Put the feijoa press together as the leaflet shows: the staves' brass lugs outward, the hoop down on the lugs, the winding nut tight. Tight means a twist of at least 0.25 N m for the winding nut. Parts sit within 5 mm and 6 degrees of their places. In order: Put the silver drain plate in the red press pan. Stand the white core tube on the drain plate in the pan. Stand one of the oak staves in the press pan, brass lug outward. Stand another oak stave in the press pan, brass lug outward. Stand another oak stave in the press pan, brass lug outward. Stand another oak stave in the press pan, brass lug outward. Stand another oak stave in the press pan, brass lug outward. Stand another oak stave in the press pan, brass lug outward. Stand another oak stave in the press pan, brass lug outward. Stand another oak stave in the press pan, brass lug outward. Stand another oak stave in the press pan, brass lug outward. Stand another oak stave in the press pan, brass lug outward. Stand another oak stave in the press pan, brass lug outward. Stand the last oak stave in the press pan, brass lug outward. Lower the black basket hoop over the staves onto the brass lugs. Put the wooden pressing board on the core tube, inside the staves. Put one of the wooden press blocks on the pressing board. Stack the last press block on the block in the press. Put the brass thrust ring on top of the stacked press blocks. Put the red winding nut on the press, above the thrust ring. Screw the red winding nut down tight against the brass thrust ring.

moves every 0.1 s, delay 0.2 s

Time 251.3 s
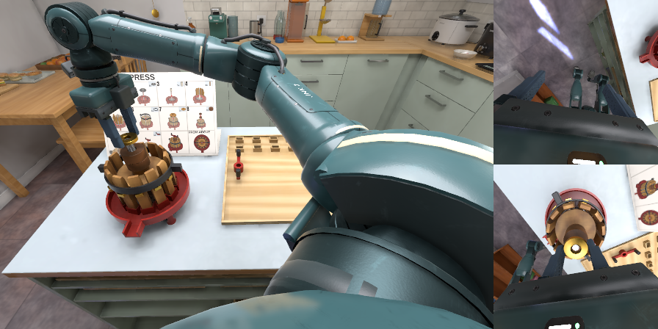C541 R431569356500600500524500597043e504529354 L390543253500600500565500576110e391502180 E450541

R500508500e501500501
R500503500
R500502500
hold
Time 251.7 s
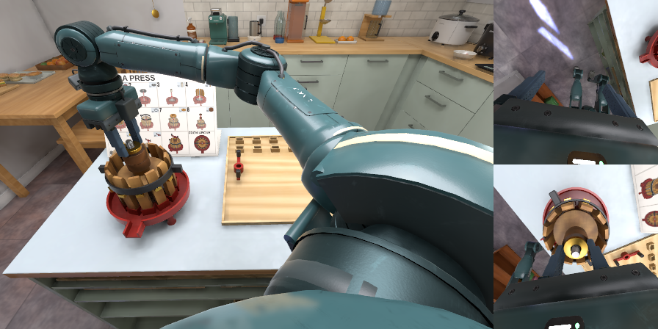C541 R431575356500600500524500597043e505532354 L390544253500600500565500576110e391503180 E450541

hold
R500499500500500500511
hold
hold
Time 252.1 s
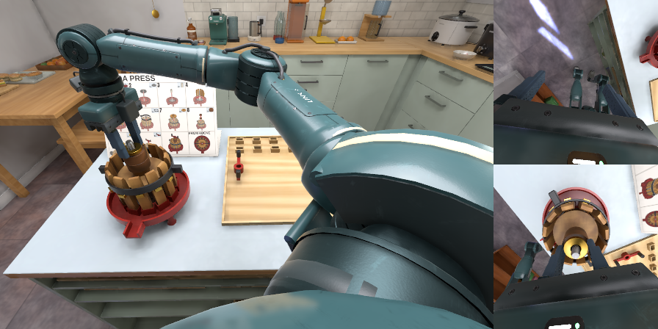C541 R431576356500600500524500597044e505533354 L390544253500600500565500576110e391503180 E450541

hold
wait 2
R500493500500500500490
R500486500
R500480500
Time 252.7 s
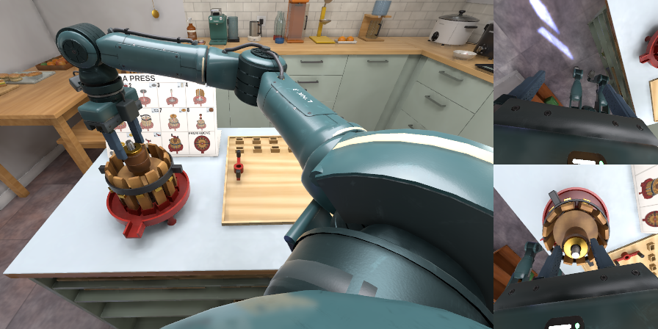C541 R431575356500600500524500597052e505532354 L390544253500600500565500576110e391503180 E450541

R502478501500499500500
R507486503500495500500
R513498507500489500500
R522510514500481500500
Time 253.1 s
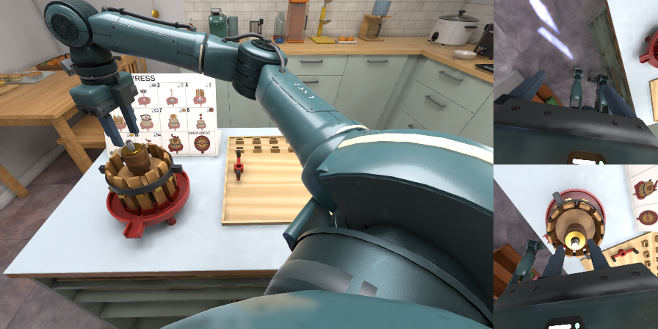C541 R432567357499600500522500598044e505529354 L390544253500600500565500576110e391503180 E450541

R531519519500474499500
R537525521500469499500e537512510
R539527523500466500500e541510508
R540528523500466500500
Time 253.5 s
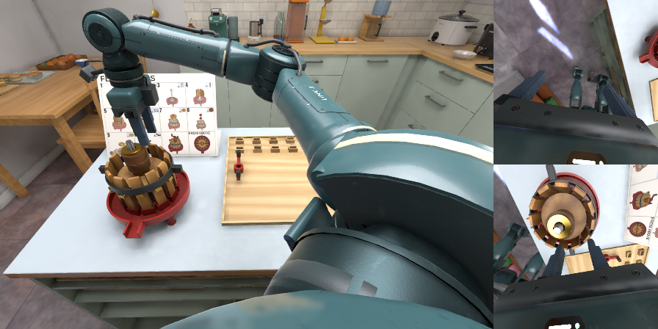C541 R443572363500600500490500599044e514532357 L390544253500600500565500576110e391503180 E450541

R540527523500466499500
R539527523500465499500
R539527524500465500500
R540527524500465500500
